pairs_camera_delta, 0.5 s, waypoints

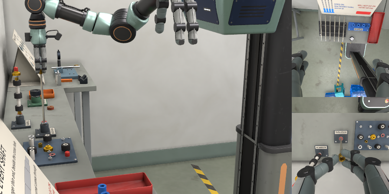R -386 -105 1540, -1 96 28, 32 27 -91, 3, tips 0 -11 145, 12 9 146, -12 10 147. L 48 -122 772, 0 96 28, -27 -27 92, 126, tips 0 75 145, 12 -74 147, -12 -74 147. Base. Camera 1436, 0 -96 -28

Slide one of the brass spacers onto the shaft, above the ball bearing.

R: position x=+5 y=+121 z=+36 rotation rx=-8.2 ry=-6.6 rz=+22.6 grip=-3 thumb thumb_x=+0 thumb_y=+3 thumb_z=-1 index index_x=+0 index_y=-3 index_z=-1 middle middle_x=+0 middle_y=-3 middle_z=-1 | L: position x=+0 y=+0 z=+0 rotation rx=+0.0 ry=+0.0 rz=+0.1 | base forward=+0 left=+0 turn_left=+0.0
